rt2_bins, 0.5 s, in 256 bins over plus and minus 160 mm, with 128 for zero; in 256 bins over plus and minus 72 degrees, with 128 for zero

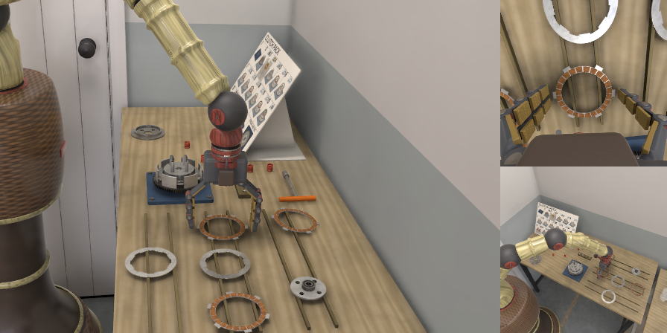R 631 -397 833, 0 1 -100, -100 -1 0, 125. Base. Camera 556 -1539 1544, 10 89 -44, 99 -8 6

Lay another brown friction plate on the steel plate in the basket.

0 128 127 129 128 128 128 42 128 128 128
